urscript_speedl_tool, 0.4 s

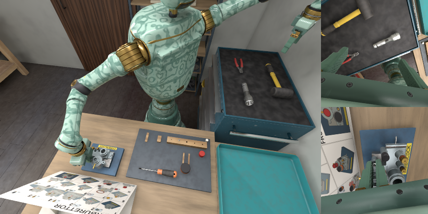R -354 758 249, 0 100 0, -1 0 100, 8. L 596 391 649, 0 100 0, -75 0 -66, 110. Base. Camera 867, 0 80 60, 100 0 0

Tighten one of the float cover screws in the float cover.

speedl(in_tool([0.000, 0.000, 0.000, -0.01, -0.01, -0.01]), a=5) # right
rq_move(212) # right
speedl(in_tool([0.000, 0.000, 0.000, 0.00, 0.00, 0.00]), a=5) # left
rq_move(0) # left
set_base([0.000, 0.000, 0.000])
